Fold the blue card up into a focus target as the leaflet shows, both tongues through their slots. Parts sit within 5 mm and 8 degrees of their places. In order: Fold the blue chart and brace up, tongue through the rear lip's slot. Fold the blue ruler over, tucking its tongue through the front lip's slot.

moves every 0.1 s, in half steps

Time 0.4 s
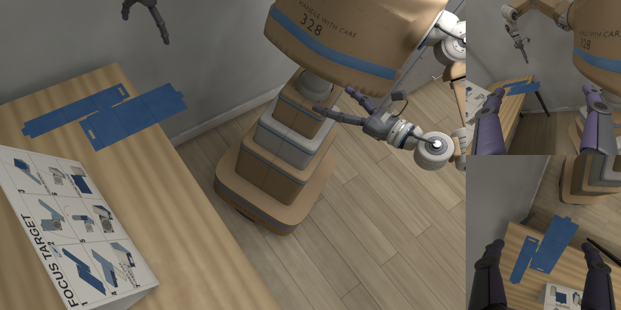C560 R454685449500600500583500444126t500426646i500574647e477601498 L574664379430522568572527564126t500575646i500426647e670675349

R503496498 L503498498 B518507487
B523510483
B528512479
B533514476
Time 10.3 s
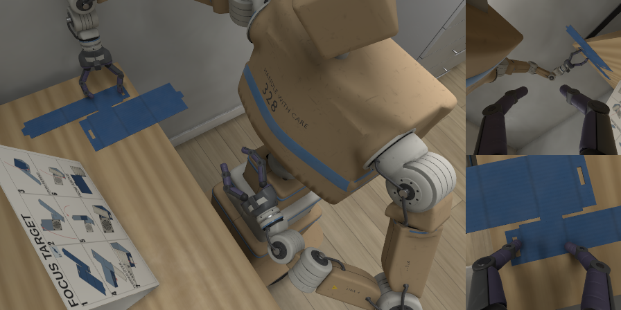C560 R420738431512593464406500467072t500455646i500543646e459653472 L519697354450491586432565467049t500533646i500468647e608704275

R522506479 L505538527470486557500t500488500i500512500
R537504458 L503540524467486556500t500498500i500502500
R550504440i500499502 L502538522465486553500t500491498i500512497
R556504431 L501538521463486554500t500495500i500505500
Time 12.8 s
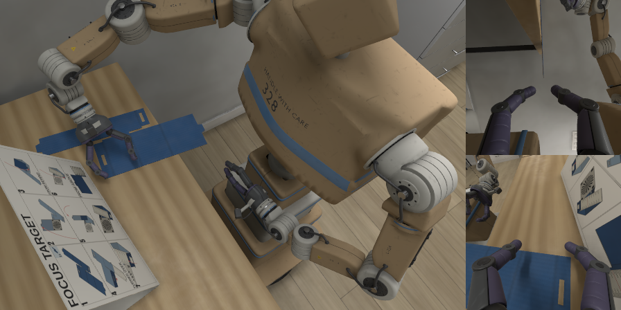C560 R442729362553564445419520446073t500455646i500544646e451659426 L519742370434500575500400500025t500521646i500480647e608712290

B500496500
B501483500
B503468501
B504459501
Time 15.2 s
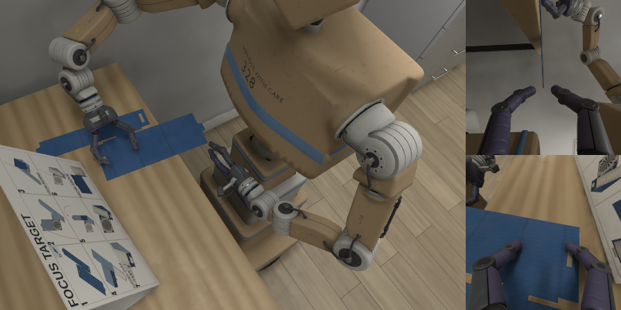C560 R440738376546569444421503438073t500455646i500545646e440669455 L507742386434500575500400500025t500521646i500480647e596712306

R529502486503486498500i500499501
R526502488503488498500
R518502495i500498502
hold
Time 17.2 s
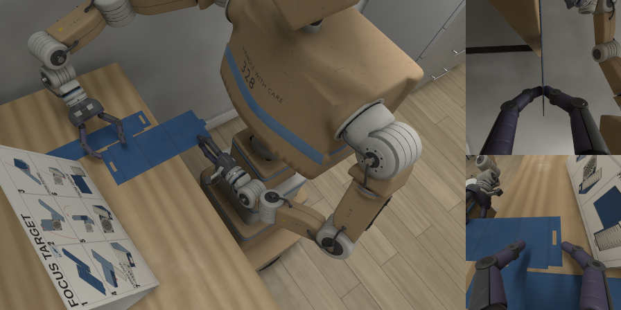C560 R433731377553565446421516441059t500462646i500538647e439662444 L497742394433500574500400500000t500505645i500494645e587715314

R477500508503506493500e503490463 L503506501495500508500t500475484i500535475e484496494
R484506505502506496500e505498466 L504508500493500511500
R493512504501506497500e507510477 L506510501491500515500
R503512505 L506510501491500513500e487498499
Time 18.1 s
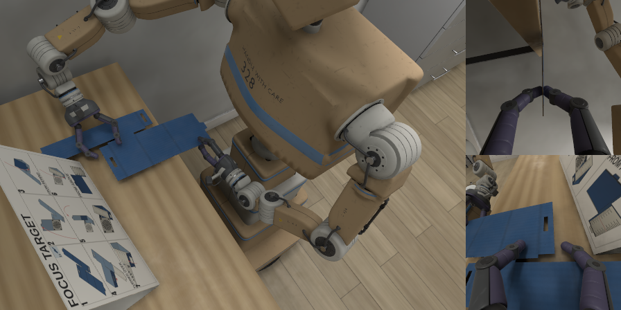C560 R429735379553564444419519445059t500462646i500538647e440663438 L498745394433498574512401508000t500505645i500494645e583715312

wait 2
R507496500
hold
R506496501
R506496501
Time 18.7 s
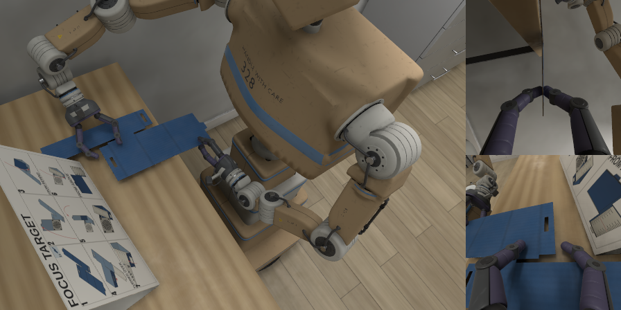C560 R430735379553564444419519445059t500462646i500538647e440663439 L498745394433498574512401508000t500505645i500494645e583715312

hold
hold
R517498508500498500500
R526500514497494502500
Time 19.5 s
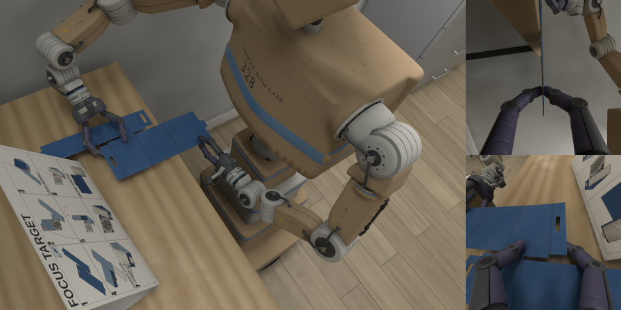C560 R433736382554562443424505435060t500462646i500538647e439665448 L498743395433499574506400504000t500505645i500494645e583714311

R505508504482482509500 L503492498
R504510502488488507500i500498500 L502496499501500497500
R504506502493494504500 L503498501
Rt500500501
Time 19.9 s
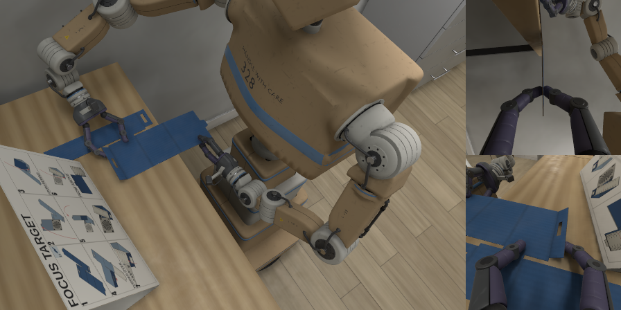C560 R434738382557559442431496428060t500462646i500538647e439665445 L498743395433500574503400502000t500505645i500494645e583714310

R501500502499500503500i500498499
Rt500499501
hold
hold
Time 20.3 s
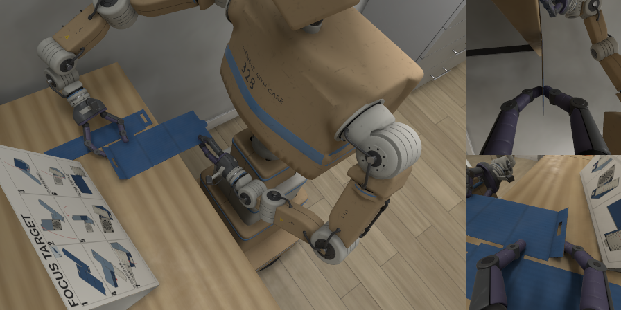C560 R434738383557558442431496428059t500462646i500538646e439665445 L498743395433500574503400502000t500505645i500494645e583714310

L503482501508500490500t500480488i500530481
L502464499517500475500t500483491i500526485
L495440496530500455500t500485492i500522487
L489422490541500438500t500487493i500520489
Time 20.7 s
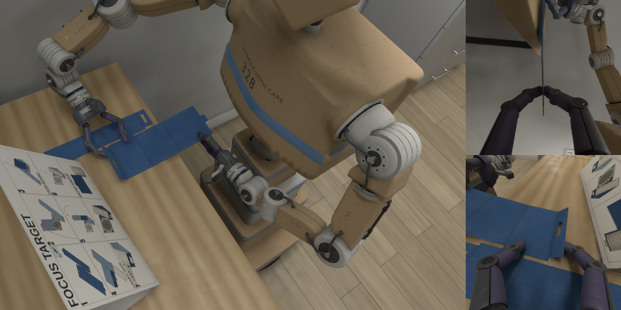C560 R434738383557558442431496428059t500462646i500538646e439665445 L497736394433503574484402489000t500506645i500494645e585713307

Rt500498500 L479414485545502433500t500488494i500518490
L470416479547502432500t500489495i500517492
L461420472547502432500i500516492
Rt500498500 L451424467547500432500t500490495
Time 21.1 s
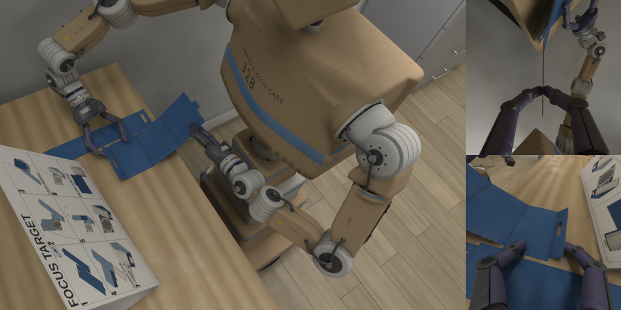C560 R434738383557558442431496428059t500462646i500538646e439665445 L493720391437509577444426463000t500506645i500493646e580710301

L442432461549500431500i500515492
L437442457551502430500i500515493
L434456456551502435500t500491496
Ri500499500 L430464452556502439500
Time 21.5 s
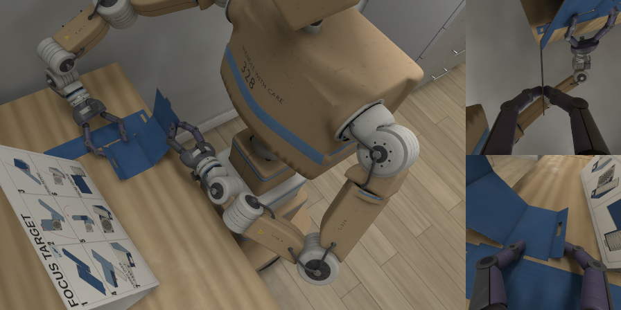C560 R434738383557558442431496428059t500462646i500538646e439665445 L480707382443511581419479445000t500506645i500493646e566704297

L431476454559500444500
L431486454564496443500i500514493
L433500455565490445500
L437510457561488447500
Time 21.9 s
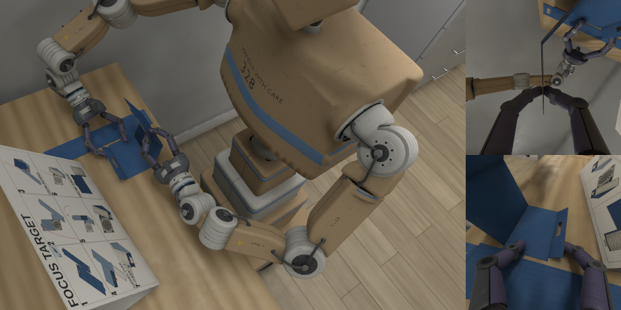C560 R433738382557558442431496428059t500462646i500537646e439665445 L463703371443496582426546451000t500506645i500493646e558703301

R504500502i500499501 L441520459560484445500
L449528464557480445500
L461536472556476443500
L472542482554474442500
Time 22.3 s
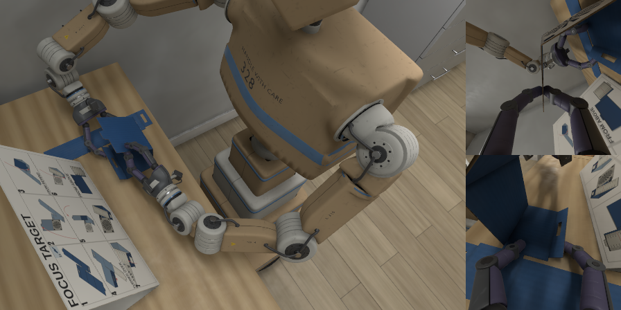C560 R434738383557558442431496428059t500462646i500538647e439665446 L451708363431488571455585471000t500506645i500493646e557707311

L486544490549476438500
L495546496547480435500
Ri500498499 L504548502544488432500
L513548506544496432500
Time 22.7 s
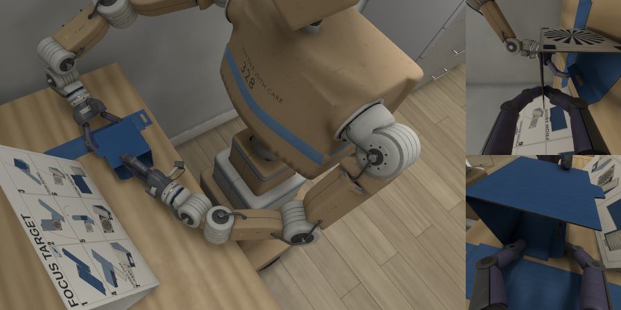C560 R434738383557558442431496428059t500462646i500538647e439665446 L448719361418501557503600502000t500506645i500493646e561712320

L518544510547504432500
L521540510548510437500
L517526508536510456500
L513514506523508473500
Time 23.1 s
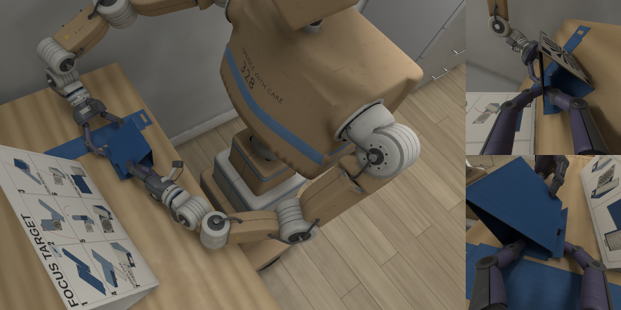C560 R434738383557558442431496428059t500462646i500537647e439665446 L451729364425518564548581533000t500506645i500493646e558711320

Ri500499500 L508504502
L504500500502502499500
hold
L502496499500500500500
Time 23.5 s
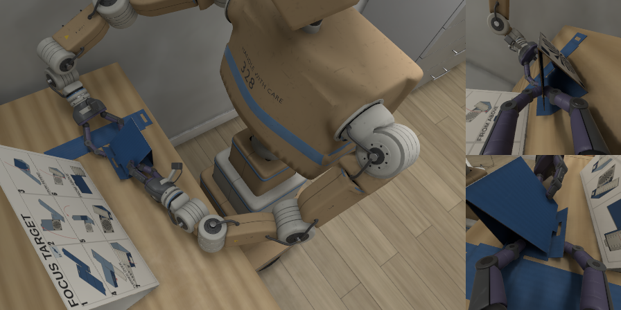C560 R434738383557558442431496428059t500462646i500538647e439665446 L452731364429519567555575537000t500506645i500493646e557710320

hold
hold
R505498497498492508500 L506498501498500501500
R508496495498482515500t500499501 L506498501499500503500
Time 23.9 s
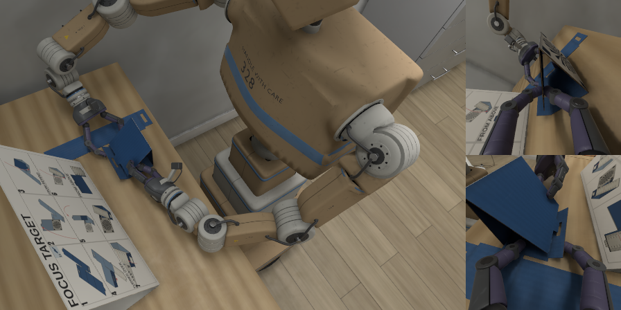C560 R434738382557559443433494426060t500461646i500538647e439665445 L452730364429519567555575537000t500506645i500493646e557710320

R512494493497474521500 L504498500499500503500
R514494491494470525500i500499499
R516494492494466525500
R516496492496464524500 L503496501
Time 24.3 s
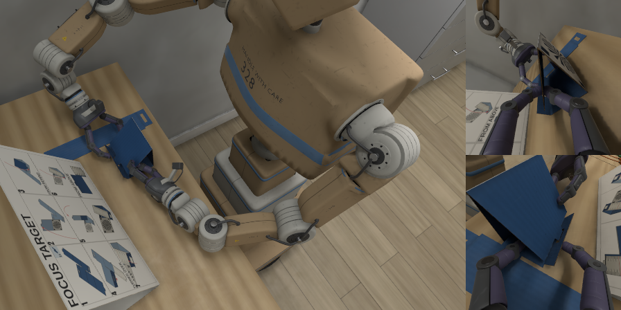C560 R436736381559567454452483414059t500462647i500538646e439660441 L453730364428519567554576537000t500506645i500493646e557710320

R515498493500472519500t500499500i500499500
R511500495501480513500
R508502497501488509500
R504502500
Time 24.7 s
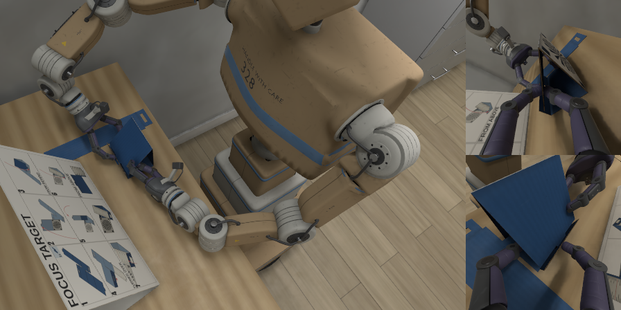C560 R438736380559572464468480408060t500462646i500538646e439656436 L453730364428519567554576537000t500506645i500493646e557710320

Rt500499500
Ri500499501
L502498499
Ri500498501 L502500499502500496500
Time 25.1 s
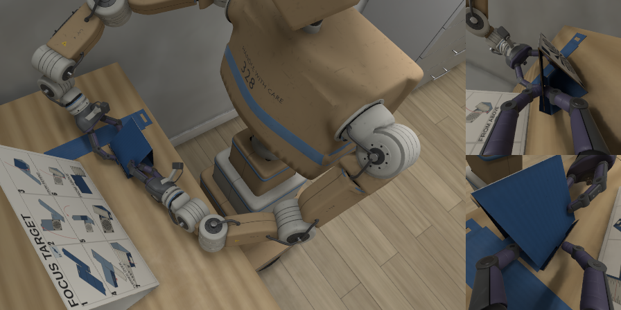C560 R438736380559572464468480407060t500462646i500538647e439656436 L453730364429519567555575537000t500506645i500493646e557710320

L499502498505500492500
L497502495506500491500
L497500495506500491500
L499500498
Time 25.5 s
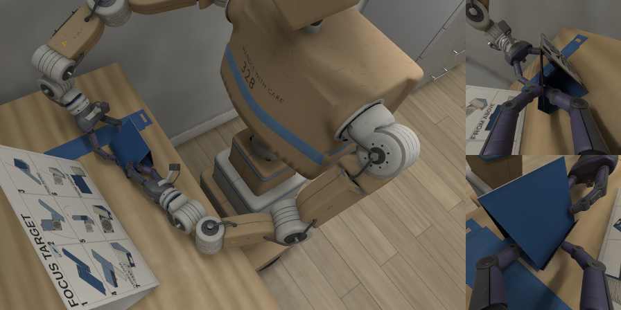C560 R438736380559572464468479407060t500462646i500538647e439656436 L452731364430520568559570540000t500506645i500493646e555709319

hold
hold
R497486502t500505500i500499500 Lt500488494i500518491
R489470505t500512500 Lt500480488i500529482
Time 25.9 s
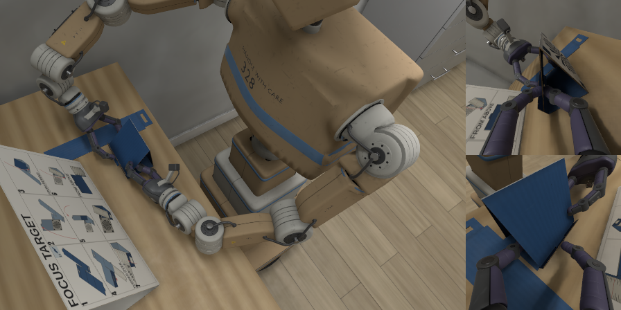C560 R437734380559573464468479407057t500465646i500538647e439655436 L451731364430520568559570540000t500506645i500493646e555709319

R475452520502508499500t500512500 Lt500475484i500536475
R464446540504516495500t500512500
R448438556505522492500t500509497i500482496
R442436562504526491500t500504500i500495500 Li500536475
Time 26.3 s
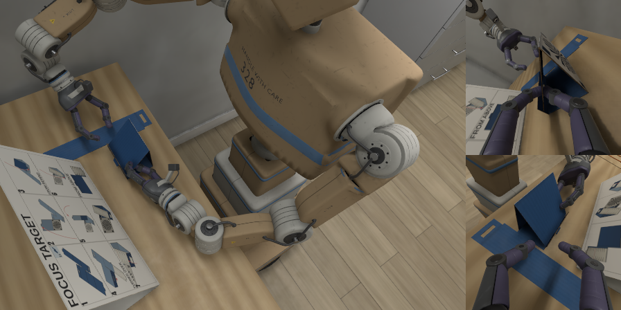C560 R428724388557572460458483411038t500478645i500533646e437649440 L451731364430520568559570540000t500505645i500494645e555709319

R452438552501528487500i500488500 L506490501496500505500
R469446536500524486500t500506499i500491499 L509478504490500514500
R484452527498514485500t500519493i500473491 L518460510479500530500
R496452524495504484500t500499500i500498500 L530446514470500545500
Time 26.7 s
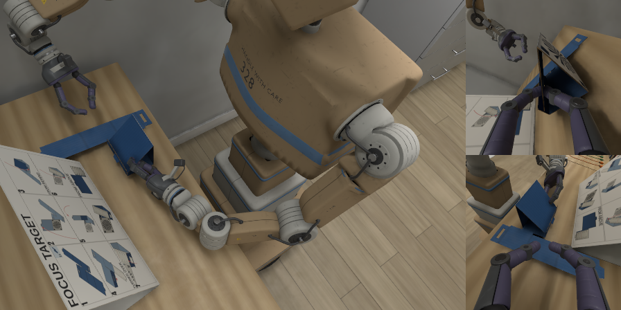C560 R419713397556566450442488419013t500487643i500516644e437644444 L453727365428518567551580533000t500505645i500494645e559711320

R513444525495490484500t500492503i500504503 L547436511464500556500
R530436526494478483500e503466508 L563432503461502562500
R547430518491476475500e500466526 L585436484460504563500
R562428504488480463500e500484531 L602444464460504563500
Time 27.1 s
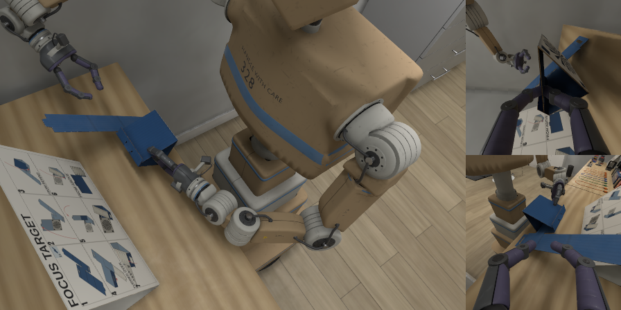C560 R424699402571554454451491413024t500480646i500520647e437637447 L466713365423505564511599506000t500505645i500494645e575715318

R573440470481494448500e497526528 L609458440465504557500
R579450438477508437500e496564531 L608470427470506550500
R568464431479516437500e499584529 L588484430479506537500
R552476436485520446500e504588521 L566494439489504524500
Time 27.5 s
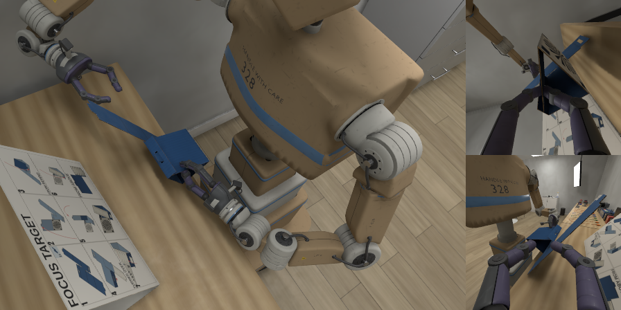C560 R441687390584509447447502415024t500480646i500520647e436646454 L489707350426492567474595482000t500505645i500494645e595712307

R546482438488524451500e508594516 L555498444494504516500
R541486446489524457500 L544500451496504512500
R534490457493522467500 L531500459
R526494467496520474500 L520500468499502503500
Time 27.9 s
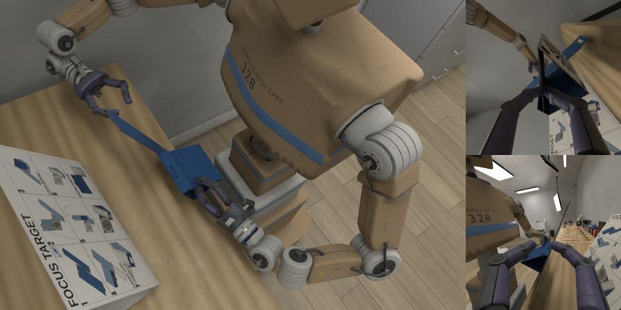C560 R448684379575485436437513423024t500480646i500520647e439665458 L497707341428490568468593480000t500505645i500494645e604708300

R525496472497518476500 L518502472
R525496472498518478500e551604513 L516502473
R525492472496518479500e562600515 L516502473
R528490470501524478500e583606523 L516502473
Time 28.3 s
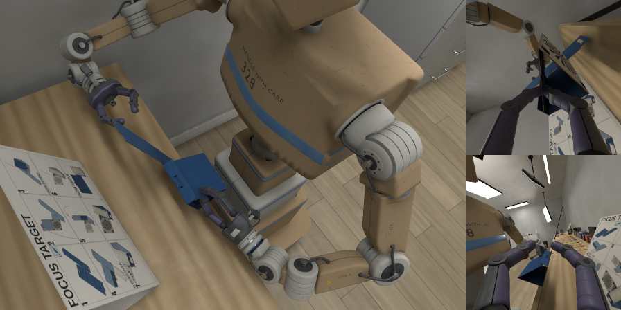C560 R453683372561471426430524433024t500480646i500520647e450687460 L501708334428490569468593480000t500505645i500494645e606705297

R533490470509534480500 L516502476501502502500
R529488475513544480500 L515502479
R515490486510534486500 L510500486
R505492497505516492500
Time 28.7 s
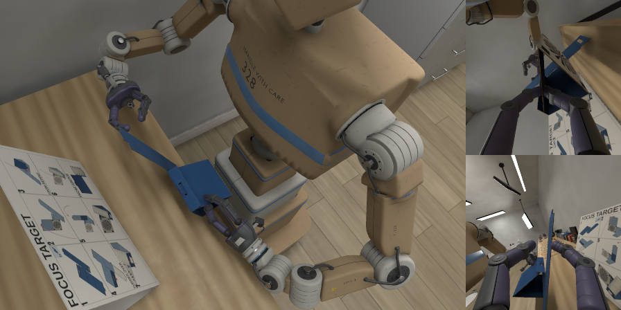C560 R458681367538472412420537453024t500479646i500520647e472706465 L503708330429489569467592481000t500505645i500494645e607703295

L500498500
hold
R503498501498500501500
R504498502
